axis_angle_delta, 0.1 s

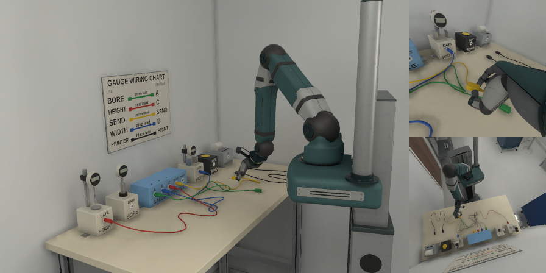R 420 -302 59, 49 12 -86, 19 -98 -3, 4, tips 19 33 107, 19 59 108, 6 45 63. Base. Camera 9 1314 626, 32 -92 -22, -95 -32 -3

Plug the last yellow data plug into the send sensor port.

position: 1.3 -3.1 2.1; rotation: 0.56 -0.12 -0.82 4.9; gripper: 0.0; thumb: 0.1 2.2 -1.4; index: 0.4 -2.0 -1.4; middle: 0.0 0.0 0.0
base: 0.0 0.0 0.0
